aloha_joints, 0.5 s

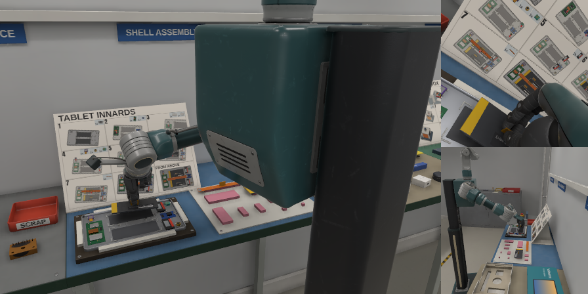R joints 60 15 -91 96 20 -94 103, 524 57 59, 6 -2 -100, 94 -33 6, 0, tips 15 40 124, 23 53 126, 7 52 125, -10 42 56, -22 42 51. Torso joints 760. Base. Camera -290 382 530, 74 -57 -35, -61 -79 0
[1.045, 0.253, -1.586, 1.669, 0.357, -1.639, 1.789, 0.00, 0.015, 0.040, 0.124, 0.023, 0.053, 0.126, 0.007, 0.052, 0.125, -0.010, 0.042, 0.056, -0.022, 0.042, 0.051, 0.760, 0.000, 0.000, 0.000]

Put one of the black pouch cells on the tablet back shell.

[1.024, 0.211, -1.601, 1.603, 0.330, -1.609, 1.803, 0.00, 0.016, 0.051, 0.120, 0.022, 0.046, 0.123, 0.006, 0.047, 0.123, -0.010, 0.043, 0.056, -0.021, 0.041, 0.051, 0.760, 0.000, 0.000, 0.000]
